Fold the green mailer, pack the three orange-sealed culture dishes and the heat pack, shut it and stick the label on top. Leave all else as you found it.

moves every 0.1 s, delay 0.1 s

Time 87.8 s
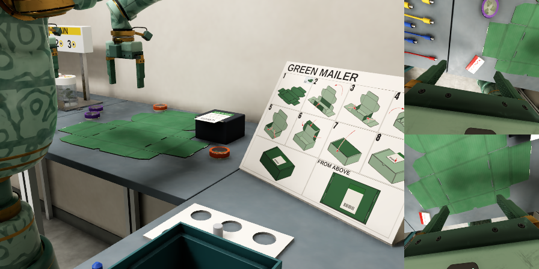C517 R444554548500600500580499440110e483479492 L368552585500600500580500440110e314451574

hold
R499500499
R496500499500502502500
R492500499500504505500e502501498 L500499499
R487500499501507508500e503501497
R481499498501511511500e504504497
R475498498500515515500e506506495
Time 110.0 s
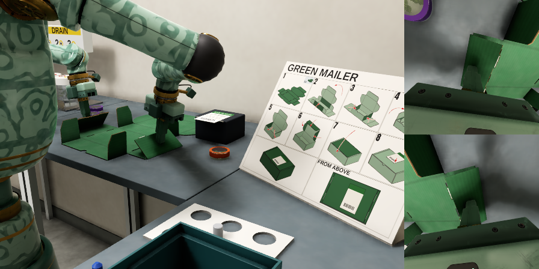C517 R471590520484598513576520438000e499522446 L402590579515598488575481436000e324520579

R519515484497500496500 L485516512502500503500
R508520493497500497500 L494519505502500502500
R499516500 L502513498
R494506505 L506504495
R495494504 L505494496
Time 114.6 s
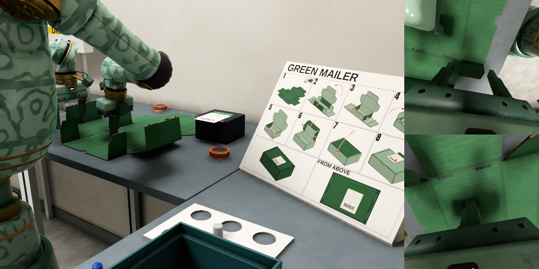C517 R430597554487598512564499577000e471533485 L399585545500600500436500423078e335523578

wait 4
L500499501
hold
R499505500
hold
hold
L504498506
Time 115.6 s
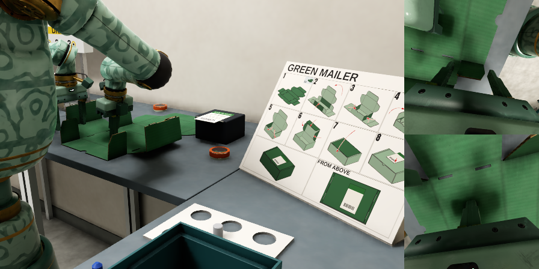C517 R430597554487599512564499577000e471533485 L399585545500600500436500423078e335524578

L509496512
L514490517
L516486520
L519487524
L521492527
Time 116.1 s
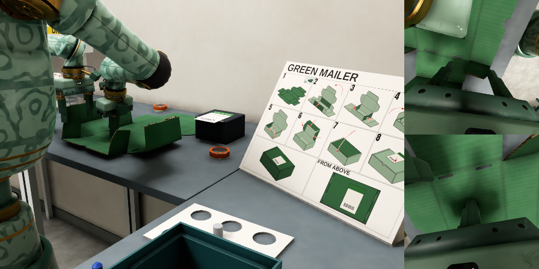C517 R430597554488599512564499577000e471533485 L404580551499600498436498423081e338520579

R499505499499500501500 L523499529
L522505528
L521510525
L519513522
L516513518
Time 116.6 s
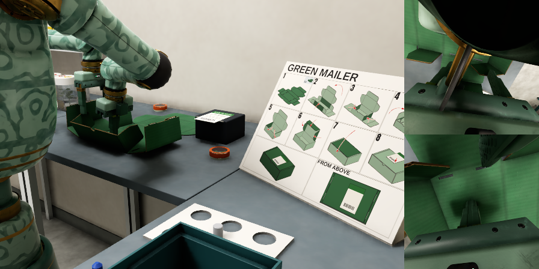C517 R430597554487598512564499577000e471533485 L415578564498600498436497423078e345517580

L513512514
L508509508
hold
hold
hold
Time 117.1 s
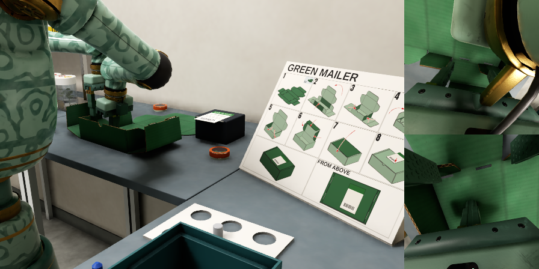C517 R430597554487599512564499577000e471533485 L420581569499600499436499423077e349519578

R502489497
R504471495
R506455494
R503452490500500500536
R491461479
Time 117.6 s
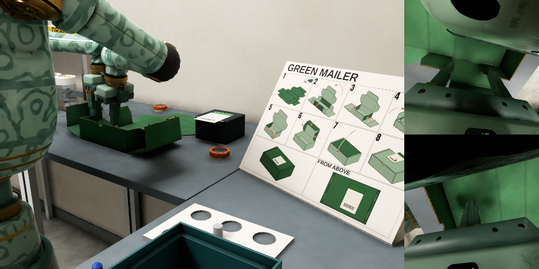C517 R431584552487598512564499577000e476529485 L420581569499600499436499423077e349519578

R479475467
R475486465
R478492471e503502496
R487497483e500503497
R495499493
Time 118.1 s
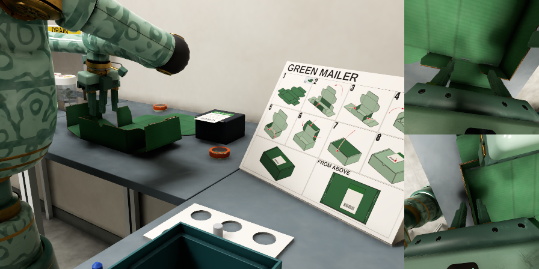C517 R422574537487598512564499577036e481524482 L420581569499600500436499423077e349519578

hold
hold
hold
hold
R496516503
R493533507500500501500
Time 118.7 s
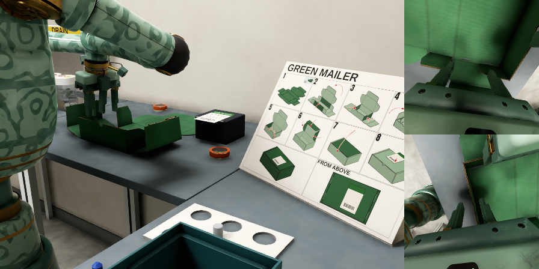C517 R421574537487598511564499577036e481524482 L420581569499600500436499423077e349519578

R492542508
R493542506500500500471
R495533504
R497521503
R499513502
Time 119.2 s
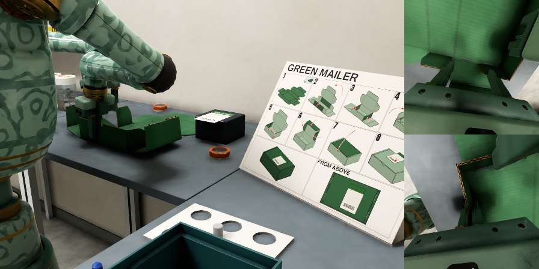C517 R418594540486599510564501577004e473535481 L420581569499600500436499423077e349519578

R499509500
R500508500
R500507500
R500506500
hold
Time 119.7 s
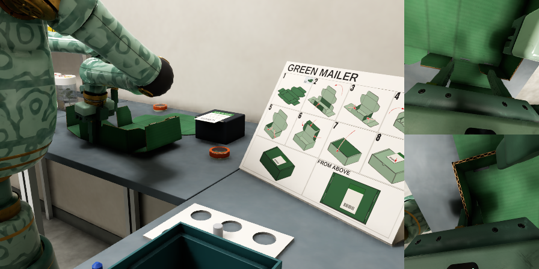C517 R417597540487598511564500577004e472537480 L420581569500600500436500423077e349519578

hold
L504491506
L511480515
L523482531
L530495541
L526507536
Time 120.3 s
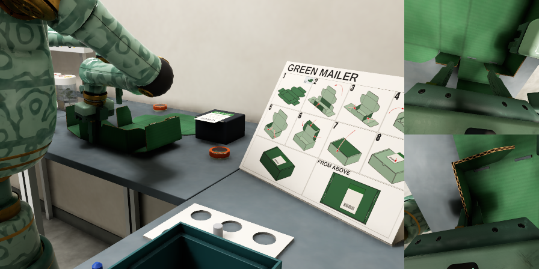C517 R417597540487598511564499577005e472537480 L424575576500600500436500423078e353515578

L517516524
L508523512
L503525504
L500517501
hold
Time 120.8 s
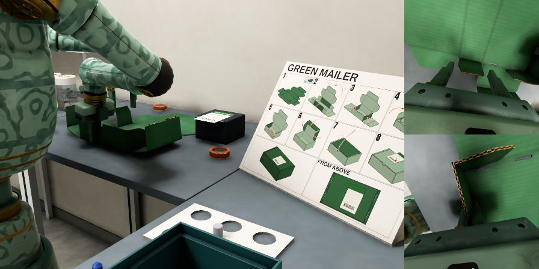C517 R417597540487598511564500577004e472537480 L432584587499600499436499423078e363518573

hold
hold
L496500494501499499500
L491498488
L488491484500499500500
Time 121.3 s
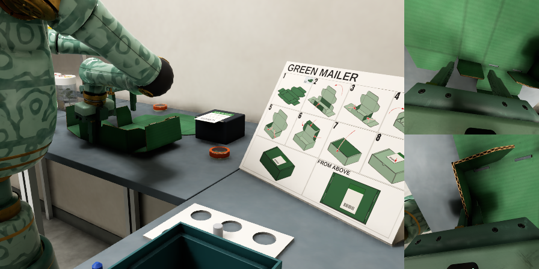C517 R417597540487598511564500577004e472537480 L432585586500600500437501423078e361519574

L485487482499499501483
L482490478
L479497474497500502471
L478505474497501502500
L479513475
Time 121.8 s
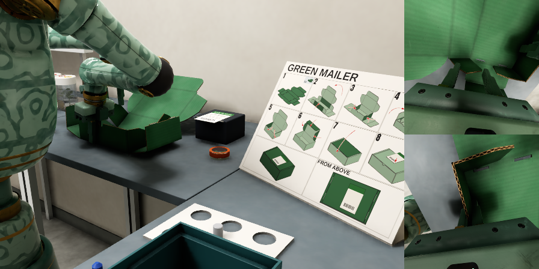C517 R417597540487598511564500577004e472537480 L425577577502600503438504422039e352517578

L483516480
L486516485
L490516490497500502500e494512497
L493516494
hold
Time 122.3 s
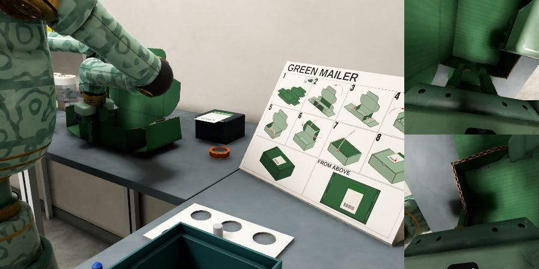C517 R417597540487598512564499577005e472537480 L417580567502600502438503422036e345520579

L499511501
hold
hold
R500500501 L500510502500500500500
R501492500499500501515 L500509503502500498500
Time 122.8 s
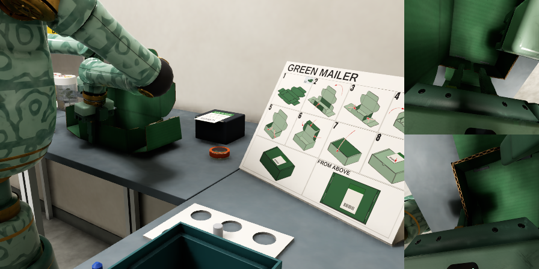C517 R417597540487598512564499577005e472537480 L416581566502600502438502422034e345520578

R503477499
R506464496 L499510502500500500500
R509455495
R512453494499502501540
R525462488499514502540
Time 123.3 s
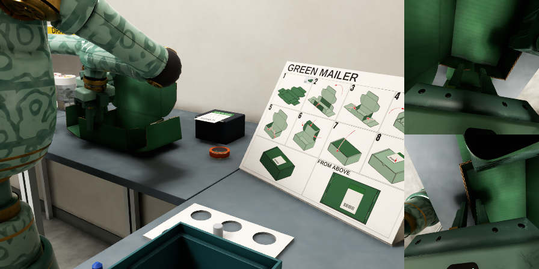C517 R419583538486598512564500577020e478530481 L416581567504600505438507422035e344521579

R539474482500528503540
R547481478500536504540e533488459
R549484478499538505522
R548488481498539505500
R546491485497539505500
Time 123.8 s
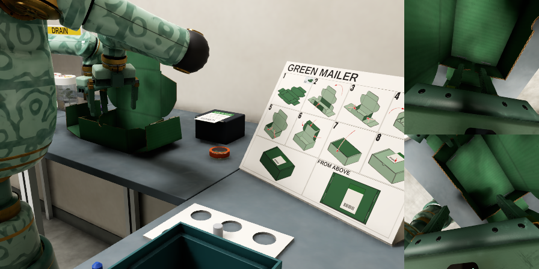C517 R439568529488598518592504538110e494521466 L416581567504600505438507422035e343521578

R544496491496539505500
R542501496495538504500
R540504499494537504500
R538505501494536505500
R531504501495530504500
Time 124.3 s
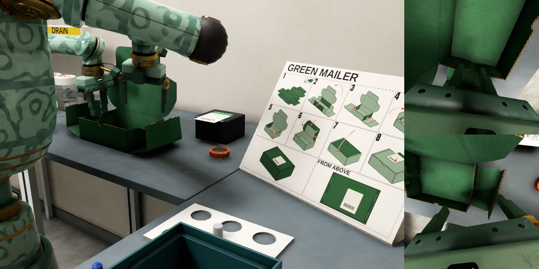C517 R461567524493598519594513468110e501514452 L416581567504600505438507422035e343521578

R523503501497521503500
R512502501498511501500
hold
hold
R500500502500500500500
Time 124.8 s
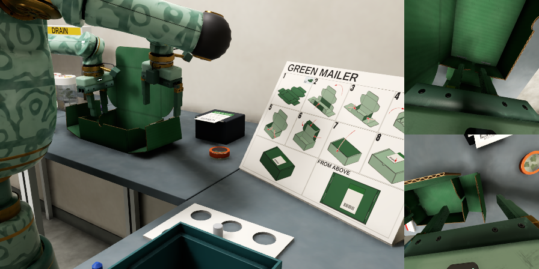C517 R471568524494599515577514438110e503512449 L416581567504600505438506422035e343521578

hold
R499508502500500501500
R498523503500499502500
R496537504500499503500
R494545505500500503500
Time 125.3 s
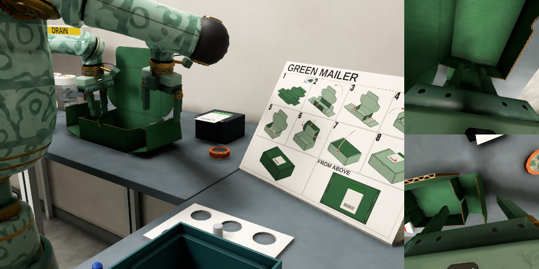C517 R471574524492599515577516438110e502515449 L416581567504600505438506422035e344521578

R494544506500500502500
R494537506
R492524507501500501500
R490508509502500503500
R492494509505500505500
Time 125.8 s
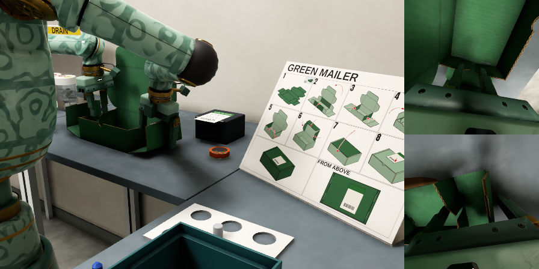C517 R467592527489598516576519438110e496525452 L416581567504600505438506422035e343521578

R494484507509500508500
R496480504511501510500
R495479505513501511500
R494481506514502511500
R493484507514502511500
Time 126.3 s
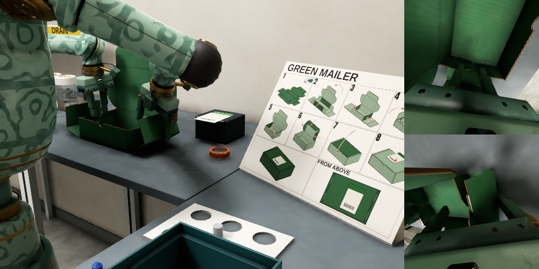C517 R464583530474590534571542443110e498525444 L416581567504600505438506422035e343521578

R493487507514502511500
R492488508514503511500
R491491509513503510500
R491494509510503508500
R493497507507502505500
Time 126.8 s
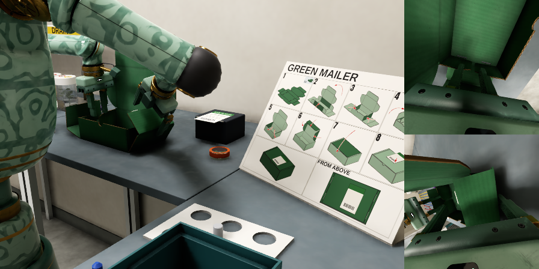C517 R459576534461573556558567454110e497527434 L416581567504600505438506422035e343521578

hold
R499500502
hold
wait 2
R500501502500500501460
R500501502500500501460
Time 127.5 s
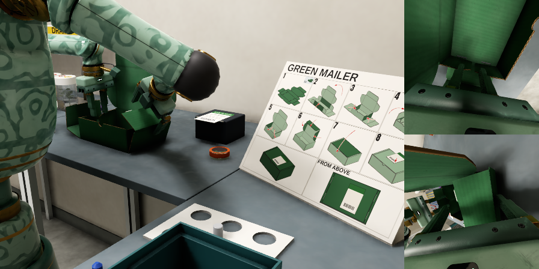C517 R458576535459569560556570456110e496529432 L416581567504600505438506422035e343521578

R500500502500500500460
R500500502500500500484
hold
hold
R500501501498500499500
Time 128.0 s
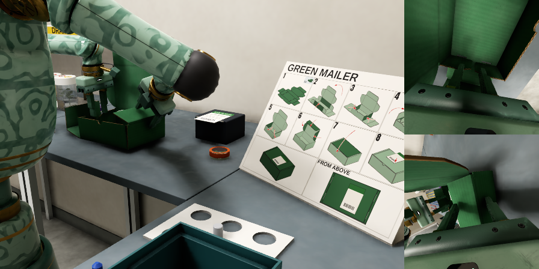C517 R458576535459569559555571456063e496529433 L416581567504600505438507422035e343521578

R500503501496500495500
R499504502493500491491
R499505502490500488500
R499506502489500487500
R500507502488500486500
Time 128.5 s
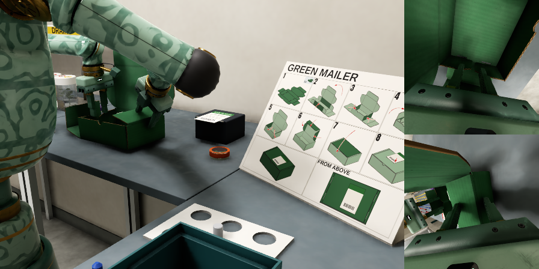C517 R458577535468579552563559449054e497528438 L416581567504600505438507422035e344521578

R501507501488501486490
R501508501488501485500
R501510500489500485500
R502512500490500485500
R502515500493501484495
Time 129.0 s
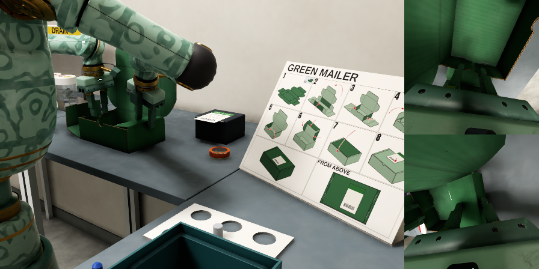C517 R458581535491594534575529440044e495527452 L417581567504600505438506422035e344521578

R501518501496501482500
R501520500500501482497
R501518500505501483500
R502513499509501485487
R505505497512501487500
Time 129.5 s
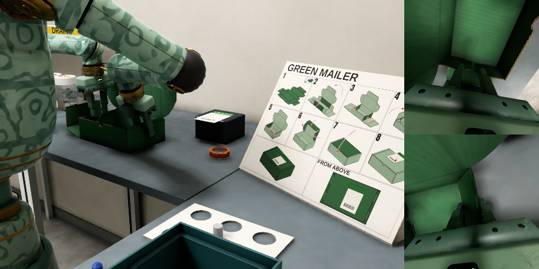C517 R459590534522592531578502438036e490532460 L416581567504600505438506422035e344521578

R505503497512500490490
R506505497509500493490
R505505497505500496500
hold
R503504499499500500491
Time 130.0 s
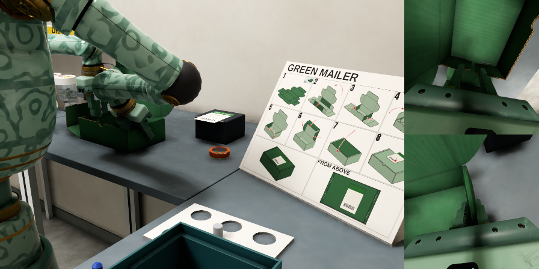C517 R460591533537580548578501437019e488536455 L416581567504600505438507422035e343521578

R503504499
hold
hold
hold
R502503499499500500492
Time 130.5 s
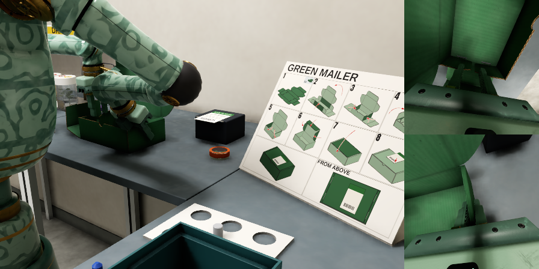C517 R461591533537579548578501437014e488536455 L416581567504600505438507422035e344521578

hold
R501502500499500500497
R501505500
R501509500499500501497
R502514499499500501505
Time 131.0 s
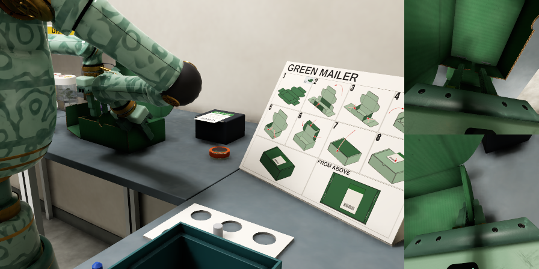C517 R461591533538579548578500438011e488537454 L416581567504600505438507422035e344521578

R502518499
R502519499499500501500
hold
R502515501
hold
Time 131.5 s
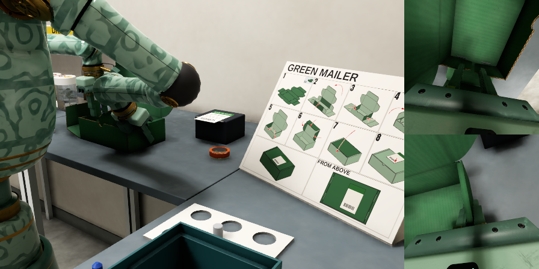C517 R461594532537581545578500437010e488537454 L416581567504600505438507422035e344521578

hold
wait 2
R502512501502500498504 L499496499
L496483497499497501500
R502511501 L488472496497486501500
L480469496495474501540
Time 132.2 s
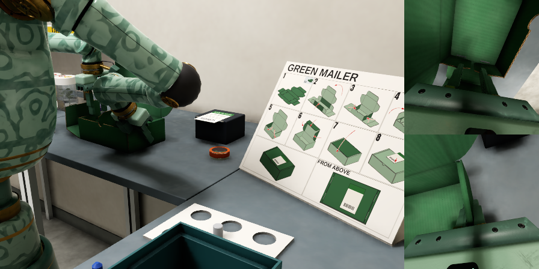C517 R461594532537581545578500437009e488537454 L415578566504600505439506421037e343519579

R502510501 L478476501494466500540
L481485506495462498540
R502509501 L485491510496461497532
R502508501 L488493511496461496500
L492496512496461496500
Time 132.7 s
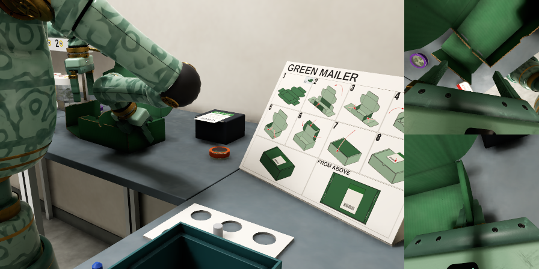C517 R461594532537581545578500437009e488537454 L405567567506600499495499400110e331510583

R501507501 L496499513496461496500
L504502515495461497500
R501506502 L510505515495462497500
L512506513496469497500
R501505502 L510505510497477498500
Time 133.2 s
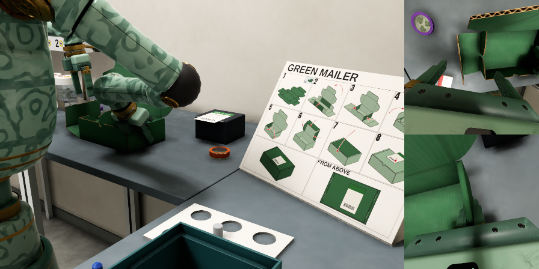C517 R461594532537581545578500437009e488537454 L405566574514599498562489422109e325508583

L506502506499488499500
L502501502500496500500
hold
hold
hold
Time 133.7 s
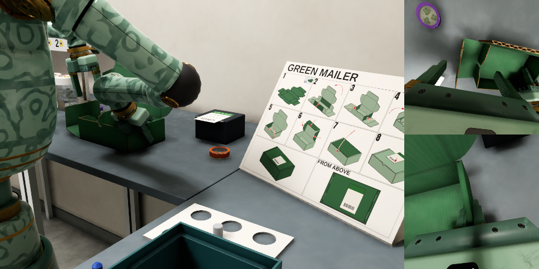C517 R461594532537581545578500438009e488537455 L407568577516599499577486438109e326508583

hold
hold
L500501501
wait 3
L502515499498500500500
L503530498496500499500
L504541497496500499500
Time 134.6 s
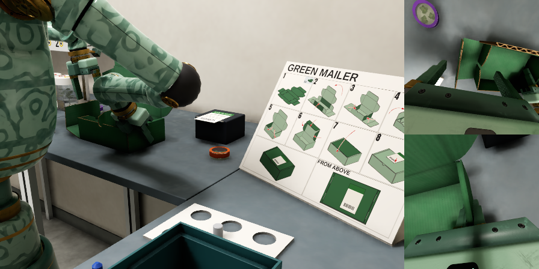C517 R461594532536581545578500438009e488537455 L408572576516599497577485438109e327510583

L504544496496501499500
L505540495
L506530495499500499500
R501505501 L508514493499500498500
L510500493497500496500
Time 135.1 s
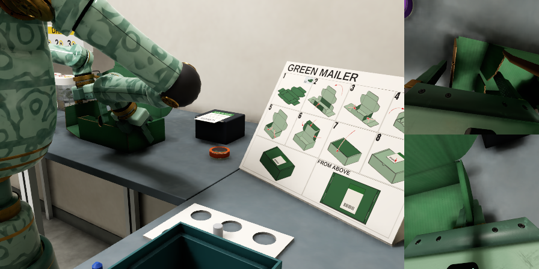C517 R461594532536581545578500438009e488537455 L410591574518598492577481439109e330521579

L509488494495499492500
L505481496493499488500
L505479495492499485500
L506481495492498484500
L507483495492498484500
